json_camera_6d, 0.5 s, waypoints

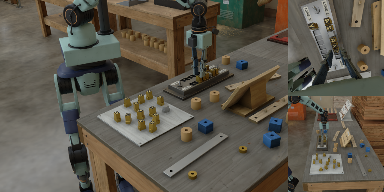R 244 -110 1507, 8 88 47, 63 32 -71, 27. Base. Camera 704, -7 -88 -47
{"arm": {"position": [0.244, -0.110, 1.507], "rotation": [0.775, -0.348, 0.528, 0.627, 0.324, -0.708], "gripper": 0.027}, "base": [0.000, 0.000, 0.000]}

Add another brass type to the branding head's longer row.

{"arm": {"position": [0.165, -0.107, 1.473], "rotation": [0.980, -0.149, 0.131, 0.185, 0.452, -0.873], "gripper": 0.027}, "base": [0.000, 0.000, 0.000]}
